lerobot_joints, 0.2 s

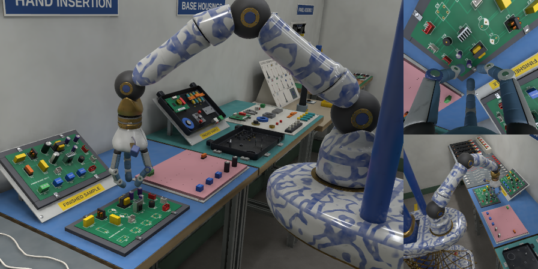R joints -36 47 0 83 0 51 8, 503 315 54, 0 0 -100, 89 45 0, 27, tips 0 -21 147, 18 11 147, -19 11 146. Torso joints 510. Base. Camera -248 958 510, 60 -74 -31, -77 -64 5
{"j1.pos": -35.7, "j2.pos": 46.7, "j3.pos": -0.5, "j4.pos": 82.7, "j5.pos": 0.4, "j6.pos": 50.5, "j7.pos": 8.1, "grip.pos": 19, "thumb_x.pos": 0.0, "thumb_y.pos": -20.9, "thumb_z.pos": 147.0, "index_x.pos": 18.4, "index_y.pos": 10.8, "index_z.pos": 146.7, "middle_x.pos": -18.8, "middle_y.pos": 10.8, "middle_z.pos": 146.5, "t1.pos": 509.7, "forward.pos": 0.0, "left.pos": 0.0, "turn_left.pos": 0.0}

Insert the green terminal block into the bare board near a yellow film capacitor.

{"j1.pos": -31.8, "j2.pos": 45.9, "j3.pos": -4.7, "j4.pos": 84.3, "j5.pos": 4.3, "j6.pos": 50.1, "j7.pos": 17.1, "grip.pos": 16, "thumb_x.pos": 0.0, "thumb_y.pos": -18.9, "thumb_z.pos": 146.5, "index_x.pos": 16.0, "index_y.pos": 8.9, "index_z.pos": 145.7, "middle_x.pos": -15.8, "middle_y.pos": 9.3, "middle_z.pos": 145.5, "t1.pos": 509.7, "forward.pos": 0.0, "left.pos": 0.1, "turn_left.pos": 0.0}
